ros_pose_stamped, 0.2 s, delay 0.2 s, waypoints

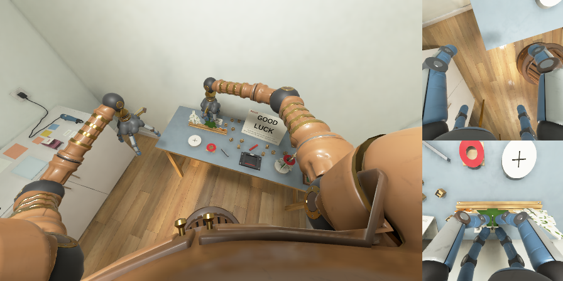R 798 -142 141, -1 0 -100, 96 28 0, 25, tips 0 -22 178, 22 0 178, 0 22 178, -22 0 178. L 661 323 214, 0 0 -100, 0 -100 0, 195, tips 0 110 179, 110 0 179, 0 -110 179, -110 0 179. Camera 107 -12 937, 52 -10 -84, -19 -98 0
right_pose: {position: {x: 0.7980, y: -0.1422, z: 0.1412}, orientation: {x: -0.599, y: -0.800, z: 0.000, w: 0.003}}
right_gripper: {position: 0.0246}
right_thumb: {thumb_x: 0.0000, thumb_y: -0.0225, thumb_z: 0.1781}
right_index: {index_x: 0.0218, index_y: 0.0000, index_z: 0.1777}
right_middle: {middle_x: 0.0000, middle_y: 0.0218, middle_z: 0.1777}
right_ring: {ring_x: -0.0217, ring_y: 0.0000, ring_z: 0.1777}
left_pose: {position: {x: 0.6612, y: 0.3235, z: 0.2141}, orientation: {x: -1.000, y: 0.000, z: 0.001, w: 0.000}}
left_gripper: {position: 0.1954}
left_thumb: {thumb_x: 0.0000, thumb_y: 0.1097, thumb_z: 0.1788}
left_index: {index_x: 0.1098, index_y: 0.0000, index_z: 0.1788}
left_middle: {middle_x: 0.0000, middle_y: -0.1098, middle_z: 0.1788}
left_ring: {ring_x: -0.1098, ring_y: 0.0000, ring_z: 0.1788}

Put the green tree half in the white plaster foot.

right_pose: {position: {x: 0.7979, y: -0.1419, z: 0.1226}, orientation: {x: -0.598, y: -0.802, z: -0.002, w: -0.001}}
right_gripper: {position: 0.0092}
right_thumb: {thumb_x: 0.0000, thumb_y: -0.0147, thumb_z: 0.1744}
right_index: {index_x: 0.0104, index_y: 0.0000, index_z: 0.1723}
right_middle: {middle_x: 0.0000, middle_y: 0.0104, middle_z: 0.1723}
right_ring: {ring_x: -0.0104, ring_y: 0.0000, ring_z: 0.1723}
left_pose: {position: {x: 0.6614, y: 0.3234, z: 0.2139}, orientation: {x: -1.000, y: 0.000, z: 0.001, w: 0.000}}
